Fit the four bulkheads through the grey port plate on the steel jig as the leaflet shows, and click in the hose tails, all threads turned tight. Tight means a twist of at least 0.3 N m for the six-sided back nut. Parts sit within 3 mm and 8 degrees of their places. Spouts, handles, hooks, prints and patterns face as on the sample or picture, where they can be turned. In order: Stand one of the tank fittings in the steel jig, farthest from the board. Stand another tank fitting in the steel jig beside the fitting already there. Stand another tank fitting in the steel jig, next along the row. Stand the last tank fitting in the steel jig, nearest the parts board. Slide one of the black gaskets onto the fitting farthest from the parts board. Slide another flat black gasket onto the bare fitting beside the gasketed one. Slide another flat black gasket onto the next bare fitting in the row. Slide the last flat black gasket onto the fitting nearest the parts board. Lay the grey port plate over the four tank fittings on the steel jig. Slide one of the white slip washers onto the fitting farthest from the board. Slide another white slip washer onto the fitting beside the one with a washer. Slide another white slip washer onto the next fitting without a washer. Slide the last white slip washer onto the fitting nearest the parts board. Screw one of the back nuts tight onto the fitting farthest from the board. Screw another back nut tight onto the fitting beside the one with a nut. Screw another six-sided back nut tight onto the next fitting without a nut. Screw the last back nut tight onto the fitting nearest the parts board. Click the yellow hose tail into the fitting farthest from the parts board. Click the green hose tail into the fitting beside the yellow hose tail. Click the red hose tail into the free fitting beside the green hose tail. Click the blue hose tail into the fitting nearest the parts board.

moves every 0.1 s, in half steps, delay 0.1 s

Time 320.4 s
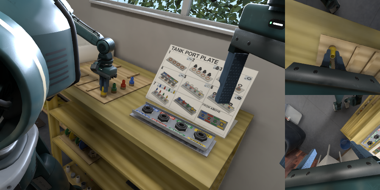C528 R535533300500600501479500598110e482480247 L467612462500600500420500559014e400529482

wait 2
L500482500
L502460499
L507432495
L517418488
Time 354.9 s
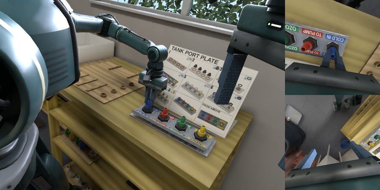C528 R535533300500600501479499598110e482480247 L519605432500600500420500560015e462540479

L501528502
L499532503
L499536503
L499540503
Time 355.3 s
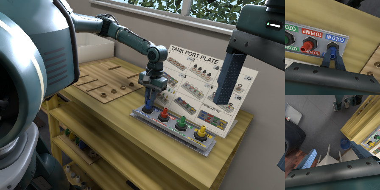C528 R534533300500600501479499598110e482480247 L519605432500600500420500560015e462540479

L501544502
L501544502
L503504503
L501504502
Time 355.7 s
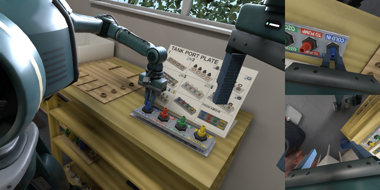C528 R534533300501600501479499598110e482480247 L519606432500600500420500560015e462541479

hold
hold
R500500500
hold
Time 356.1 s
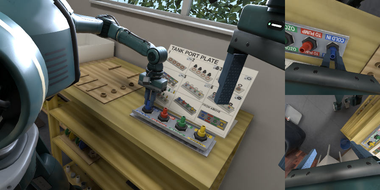C528 R535533300500600501479499598110e482480247 L519606432500600500420500560015e462541479

hold
L501500502
L501496502
hold
hold
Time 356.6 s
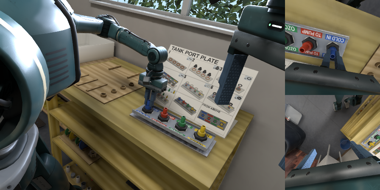C528 R535533300500600501479500598110e482480247 L519606432499600500420500560015e461541479

hold
hold
L500500500500500500512
hold
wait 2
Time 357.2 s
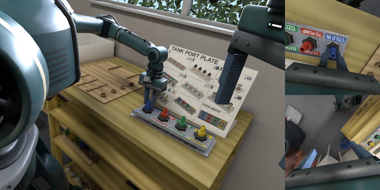C528 R535533300500600501479500598110e482480247 L519606432499600500420500560027e461540479

L500496500
L500474500
L502448499500500500540
L512422493500500500540
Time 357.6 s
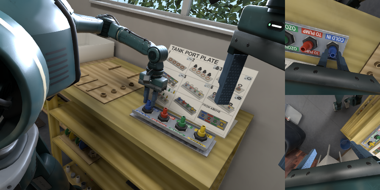C528 R535533300500600501479500598110e482480247 L519604432499600500420500560027e461540479

L526406485500500500540
L544406477500500500540e543460479
L555416470500500500540
L552432474500500500533
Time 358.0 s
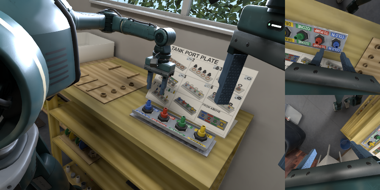C528 R535533300500600501479500598110e482480247 L524586429500600500420500560057e466533477

L539452479
L521474489
hold
hold
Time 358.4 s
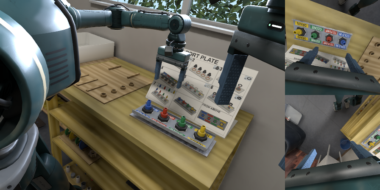C528 R535533300500600501479500598110e482480247 L533575425500600500420499560090e474529472

hold
hold
hold
hold
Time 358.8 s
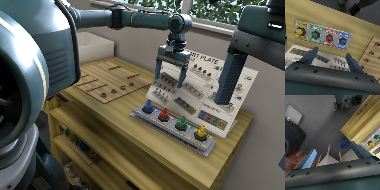C528 R535533300500600501479500598110e482480247 L533575425500600500420500560090e474529472

hold
hold
hold
hold
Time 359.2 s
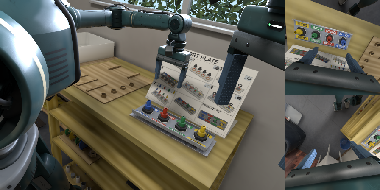C528 R535533300500600501479500598110e482480247 L533575425500600500420500560090e474529472

done
